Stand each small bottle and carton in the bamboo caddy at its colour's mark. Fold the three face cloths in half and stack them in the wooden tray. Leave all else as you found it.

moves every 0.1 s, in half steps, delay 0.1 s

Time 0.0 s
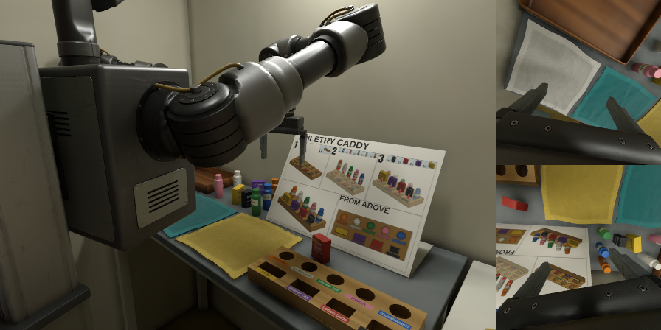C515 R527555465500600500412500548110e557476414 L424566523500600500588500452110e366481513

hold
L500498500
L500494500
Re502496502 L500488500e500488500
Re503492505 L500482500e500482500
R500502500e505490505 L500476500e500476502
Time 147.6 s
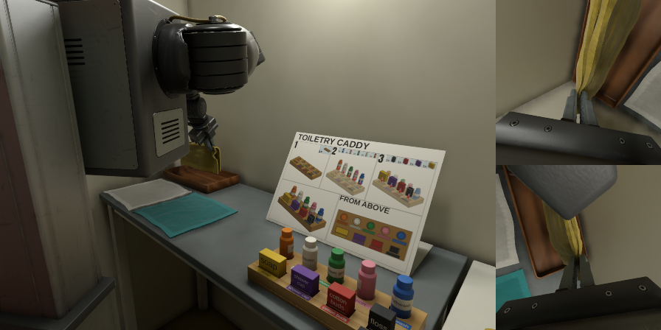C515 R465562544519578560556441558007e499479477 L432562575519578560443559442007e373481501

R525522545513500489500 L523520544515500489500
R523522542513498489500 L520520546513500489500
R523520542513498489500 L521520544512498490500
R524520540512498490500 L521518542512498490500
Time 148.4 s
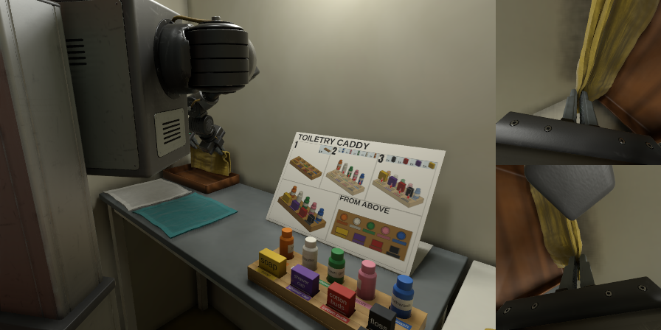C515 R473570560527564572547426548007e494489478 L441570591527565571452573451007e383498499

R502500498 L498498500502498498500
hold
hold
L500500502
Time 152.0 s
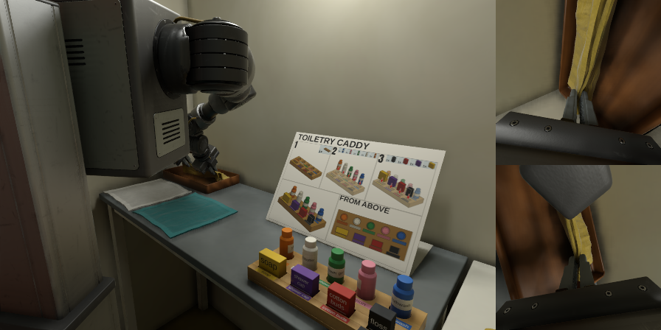C515 R464590552521572566553435554007e492503477 L432590582521572566447565446007e378507499

R479518477490500510500 L476518478490500510500
R479520477490502510500 L478518479492500510500
R479520477490500508500 L478518479492500510500
R482514482492500508500 L482516482492500508500
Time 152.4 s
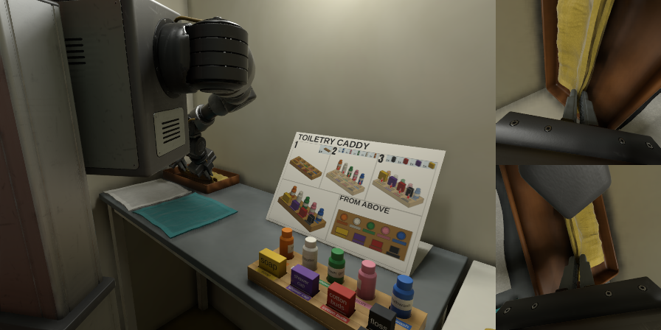C515 R460594548517577562556441558007e492505477 L428593578517577562443559443007e376507499

R487510485494500507500 L487510487493498505500
L492506492495498503500
R499502496
hold
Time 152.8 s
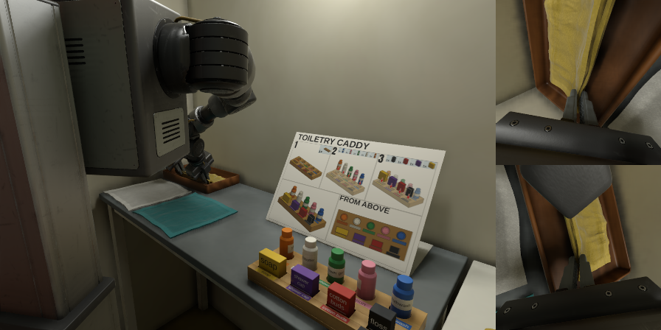C515 R457597545513580558560447560007e492506476 L425596575514580558441554439007e375507499

L500500500
hold
R500500500498500500513 L500500500500500502513
hold
hold
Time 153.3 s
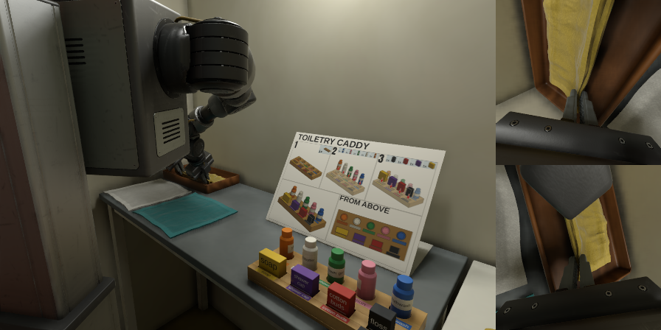C515 R457597545513581558559447560007e492506476 L425597575513581557441553439014e376507499

hold
hold
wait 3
R497494497 L497496497
R495490493 L495490495
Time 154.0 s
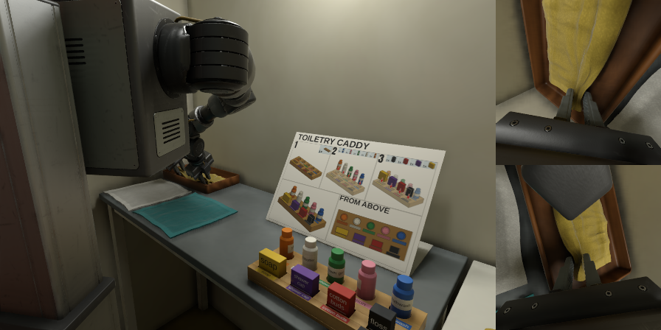C515 R457597545513581557559447561020e492506476 L424597575513581557441553439020e376507499

R492484490 L490482492
R489478487 L489478487
R487472485 L485472484
R486468482498500502500 L487468483498502502500
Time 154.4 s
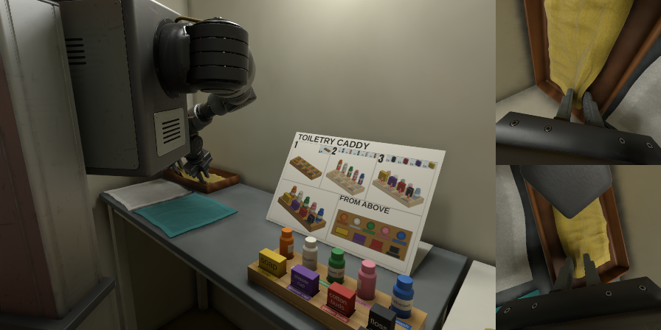C515 R455594543513581557560447561020e492504477 L423594573513581557441553439020e372504500

R486460480493500505500 L484460480493500505500
R484452478490502508500 L487452477490500506500
R485448474488502508500 L485448474488502508500
R488448471488502510500 L488448471488502510500e497444503
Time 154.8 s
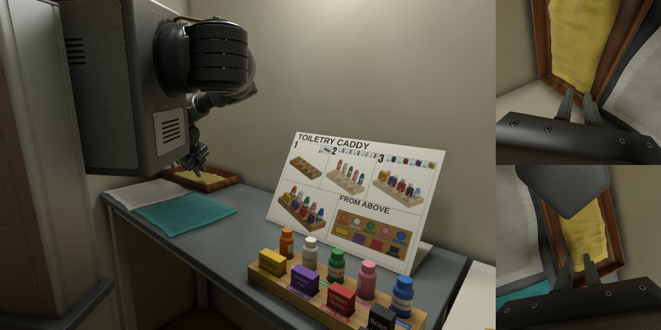C515 R452586539511583554561451562020e494499477 L420586569511583555439549438020e367497502

R494448464483502511500 L494446464483502511500
R501448459481502512500 L501448459481502512500
R505456460481502510500 L504456462481502512500
R507468471486502507500 L505468470486500509500
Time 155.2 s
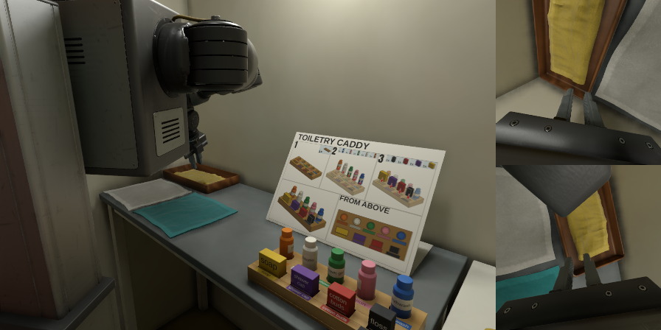C515 R451576532505589545565463566020e499491478 L418576563506589545435538434020e367486502

R502484484 L504484482
R499494496498500502500 L499494494498500502500
L498502500
hold
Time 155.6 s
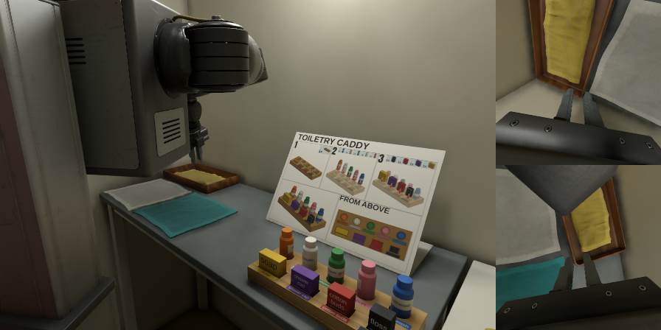C515 R452571528503592540567469568020e502488477 L419571558502592540434531432020e370482502

hold
hold
R504504482498500502524 L506502483498500502524
R508508463495500503500 L510506463495500503500
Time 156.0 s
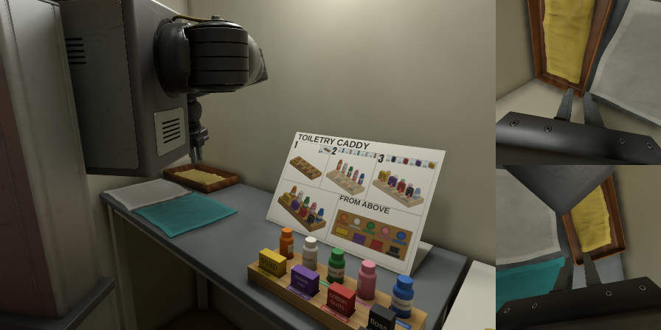C515 R452571528502592540567469568020e502488477 L419571559502592540433531432020e370483502

R516512438493500505500 L519512441493500505500
R522514421492500506500e549504491 L525514426492500506500
R524516413490500508500e547488490 L527516418490502508500
R524518411488500508500e545488490 L525518415490500508500
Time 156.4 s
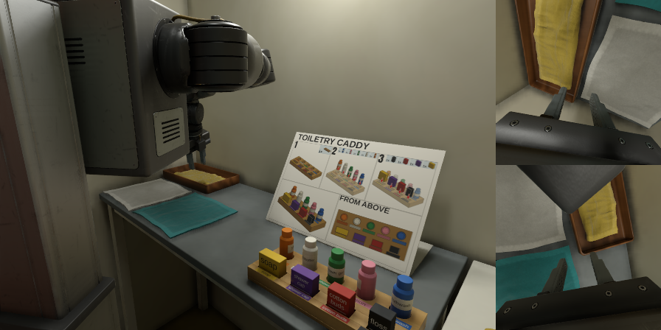C515 R454573517500593536568474569044e509489476 L422574548500593536433526431044e372483501

R522518411488500508500e543494489 L523518415490500508500
R522518411488500506500e542508487 L525518415490500506500
R523518409488500506500 L525518415488500506500
R522516413490500508500 L525516417488500508500e539504492
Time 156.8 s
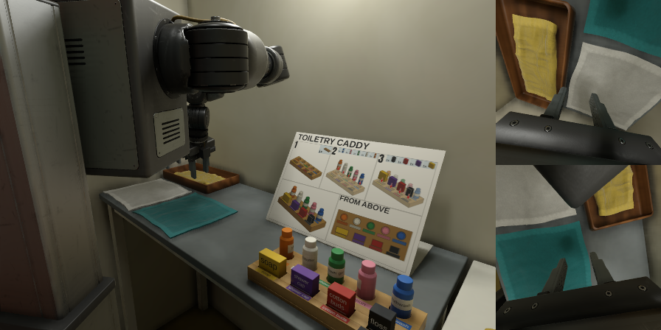C515 R459577500495595529569482570044e518488474 L427577531495595530431518430044e377484501

R518522418490500508500 L520522420490500508500e545496490
R515526423490502506500 L517524424490502508500e543496489
R511528431490502506500 L513526431490500506500e537506490
R506532436490500506500 L508532436490500506500
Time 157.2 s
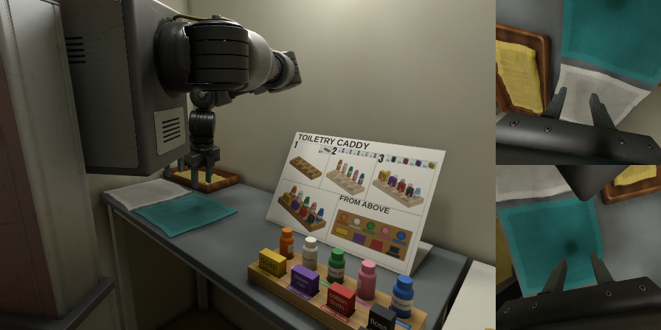C515 R463581483490597523570490571044e526492471 L432581515491597523430510429044e386484499

R506532438490500506500 L505532440490500506500
R505530442491500504500 L505530442491500504500e526512492
R505528450493500505500 L503528449493500505500e528500492
R502520464495500503500 L502520464495500503500e522500493
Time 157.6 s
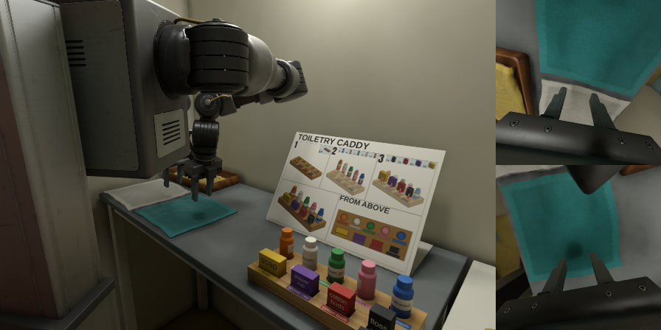C515 R464588470487598517570497571044e530499468 L433588503487598517430503428044e391488497

R502512480 L502510482
R499502494 L501502494
hold
L498500500
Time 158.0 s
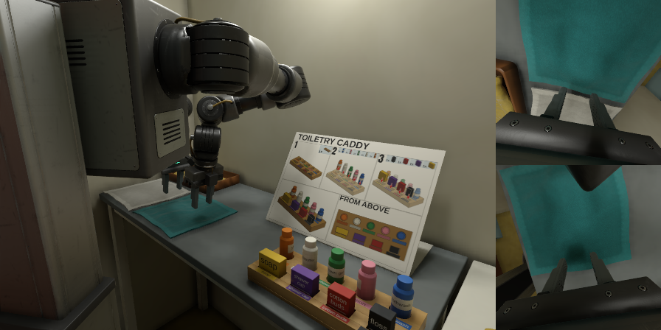C515 R465590465485598515570500571044e531502467 L434590498485598515430500428044e395488496

hold
hold
R503510497 L503510497
R503522495 L503520495
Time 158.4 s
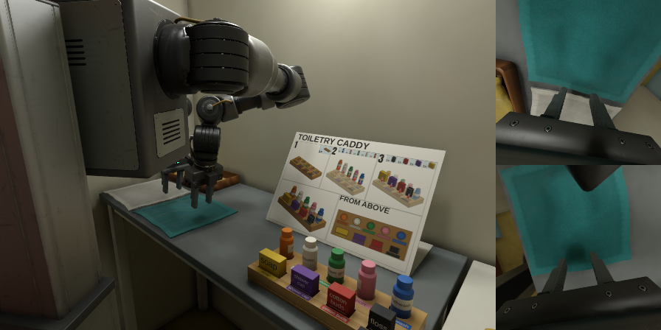C515 R464590465485598515570500571044e531502467 L433590498485598515430500428044e394488496

R501534494 L501534494
R500540498 L500542498
R500542500 L500542500
R500536500 L500536500
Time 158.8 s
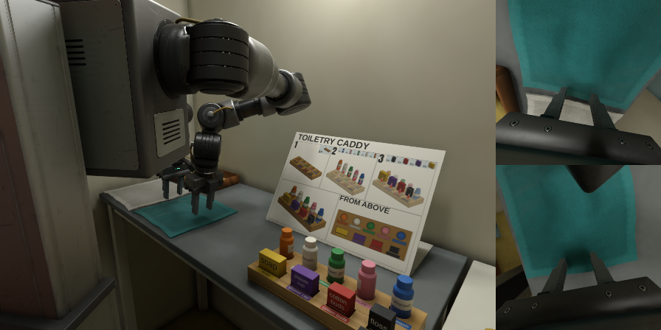C515 R465596465486598515570500571044e531508466 L434596497485598515430500428044e396493496

R500528500 L500528500
R500520498 L500522498
R500514498 L500512500
R500508500 L500508500
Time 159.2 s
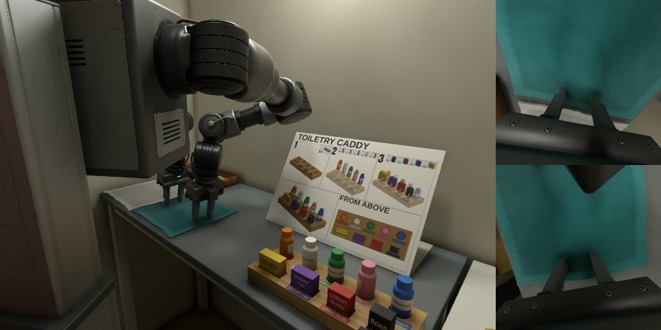C515 R465602465485598515570500571044e532513464 L434602497485598515430500428044e396498495

R500506500
hold
hold
R500506500500500500497 L500506500500500502497
hold
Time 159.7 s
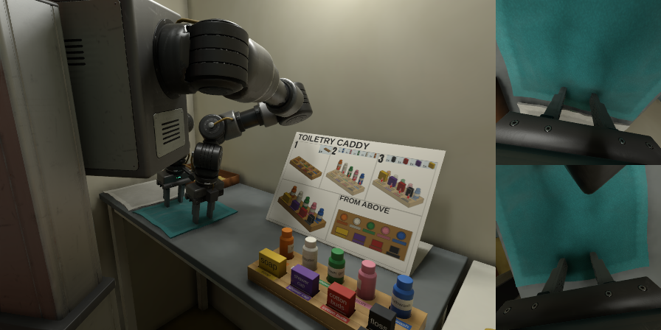C515 R465603465485598515570500571044e532514464 L434603497485598515430501428044e396498495

hold
R502506500498500500497
L500506500498500500497
R502506500500500500497
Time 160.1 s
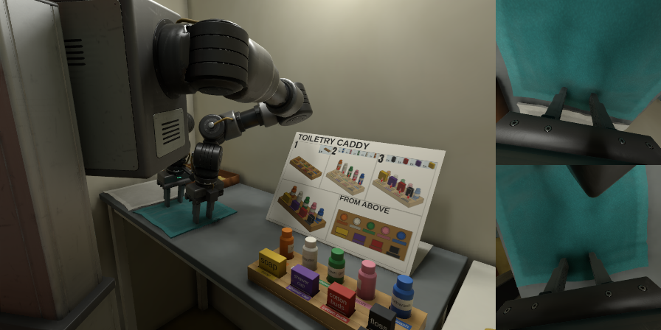C515 R465603465485598515570500571040e532514464 L434603497485598515430500428042e397498495

L500506500500500500497
R500506500500500500497
L498506500500500500497
R500506500500500500497
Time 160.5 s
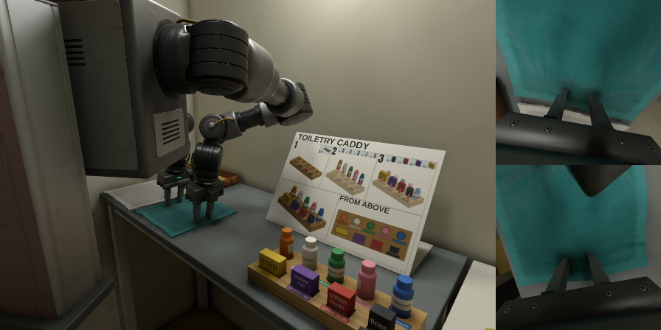C515 R465603465485598515570500571036e532514464 L434603497485598515430500428038e397498495

L500506500498500500497
R502506500500500500497
L500506500500500500497
R502506500498500500497
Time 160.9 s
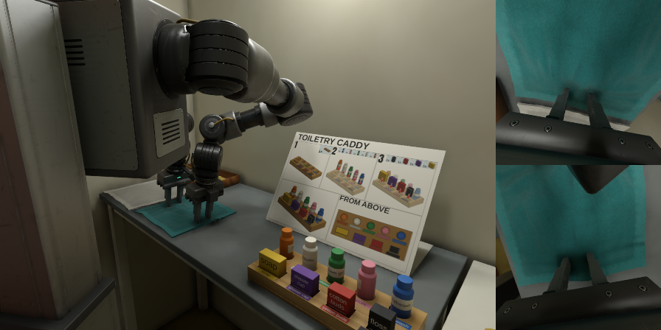C515 R465603465485598515570500571032e532514464 L434603497485598515430500428034e397498495

L500506500500500500497
R500506500500500500497
L500506500498500500497
R500506500500500500497
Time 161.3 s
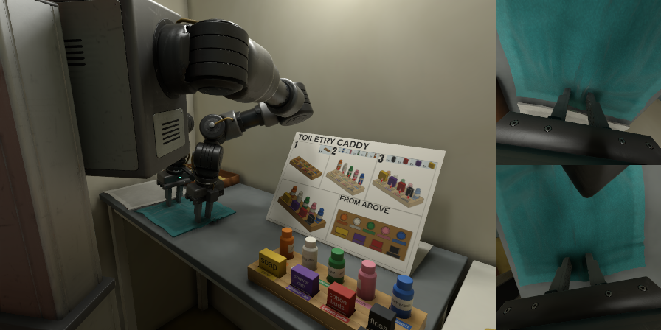C515 R465603465485598515570500571028e533514464 L434603497485598515430500428030e397498495

L498506500500500500497
R500506500498500500497
L498504500500500500497
R500506500500500500497
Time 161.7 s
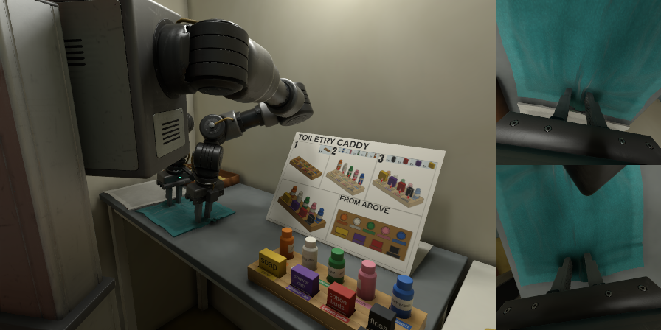C515 R465603465485598515570500571024e532514464 L434603497485598515430501428026e397498495

L500506500500500500497
R500506498500500500497
L500506500500500502497
R500506500498500500497
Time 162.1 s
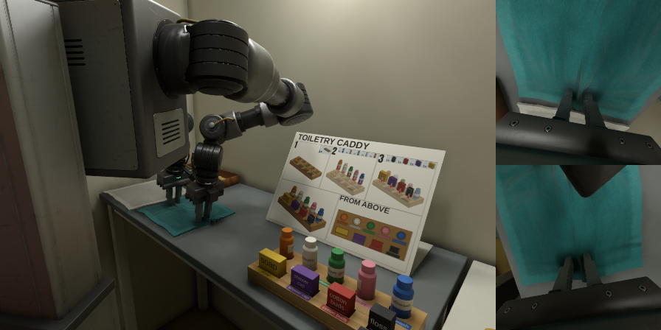C515 R465603465485598515570500571021e532514464 L434603497485598515430501428022e397498495

L500506502498500500497
R500506500500500500497
L500506500500500500497
R500506500500500500497
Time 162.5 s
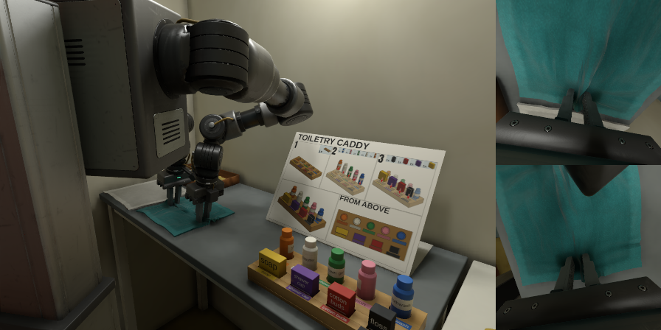C515 R465603465485598515570500571017e532514464 L434603497485598515430500428018e397498495

L498506500500500500497
R500506500498500500497
L498506500498500500497
hold
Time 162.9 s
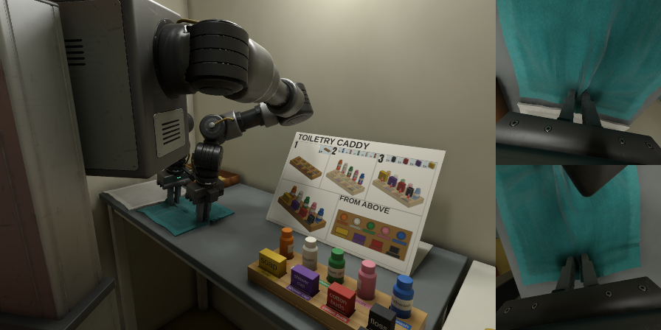C515 R465603465485598515570500571014e532514464 L434603497485598515430501428014e397498495

L500504502500500500497
R500506498500498500497
hold
R500506498500500500497
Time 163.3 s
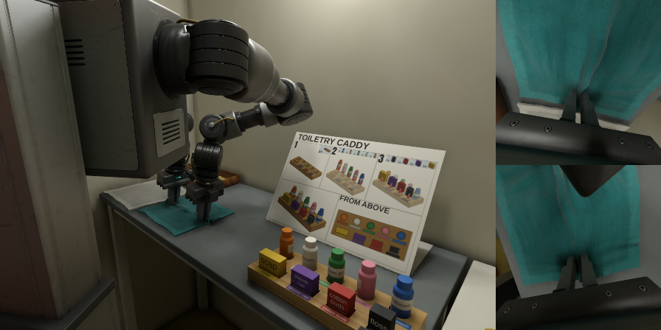C515 R465603465485598515570500571012e532514464 L434603497486598515430501428009e396498495

hold
R500506498498500500500
hold
hold
R500498498498500500497 L500496500500500502497
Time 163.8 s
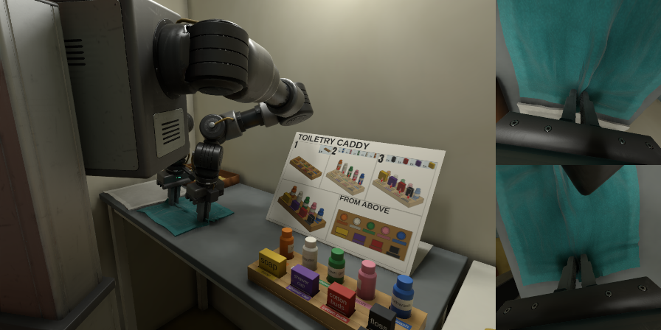C515 R465603465485598515570500571010e532514464 L434603497486598515430500428009e396498495

R500488498 L500486500
R498474498500500500497e493472511 L500472502500500500500
R500458500 L500458502
R502446502500500498500 L500446502502500498497e493452505
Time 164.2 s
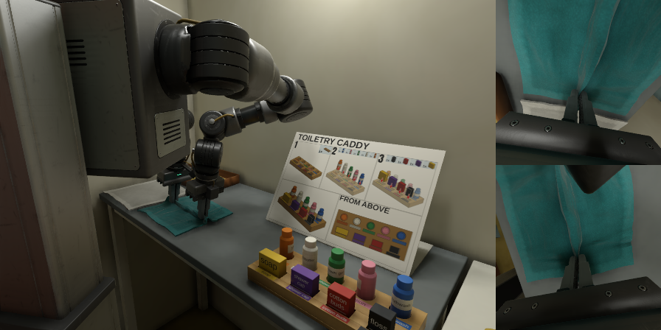C515 R465599465485598515570500571004e532511465 L434599497485598515430500428005e396496495

R503440503501500496500 L502440502502500498500
R503436503503500497500 L505436505503500497500
R505432505503500497505 L505432505503500497505
R505434507503500497500e489426512 L505432507503500497500
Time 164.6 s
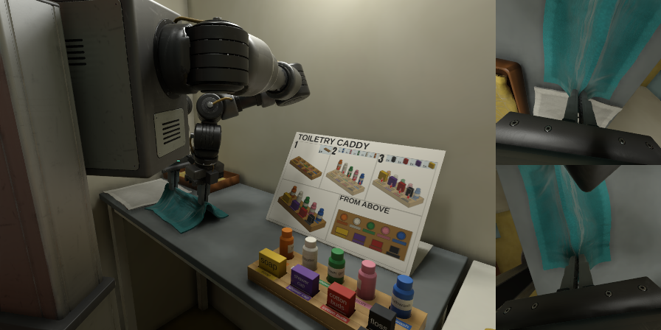C515 R466587465487598517570498571004e530501468 L435587498487598516430503429004e395487496

R505434513505498495500e478406514 L506434512505500497500
R506442528508498494500e480410508 L506444528510500494500
R510450545510500490500 L508452545512500492500
R513456562515500489500 L511456562515500489500
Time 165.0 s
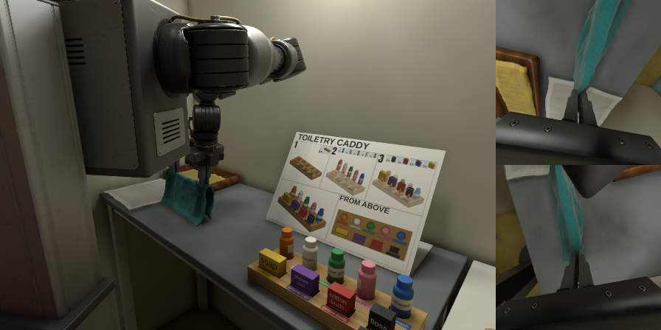C515 R467574469490597521570492571004e527484470 L436574502490597521430508429005e392477496

R512460572517500487500 L513458571517500487500
R514462575517500487500e482444500 L512460574517498487500
R512460574517500487500e478438499 L510460574519498488500
R512460574519498488500e480448498 L508462572519500488500
